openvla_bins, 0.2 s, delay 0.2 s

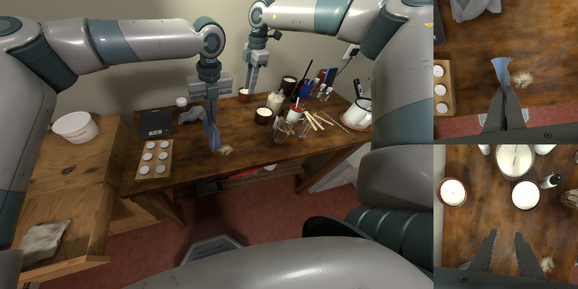R 148 -257 665, 0 63 77, 25 75 -61, 36. L -21 -88 542, 0 63 78, 97 -20 16, 5. Base. Head -14 50. Camera 676, 0 -63 -77

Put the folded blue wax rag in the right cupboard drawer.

128 128 128 128 128 128 71 100 142 117 128 128 128 14 128 128 128 128 128
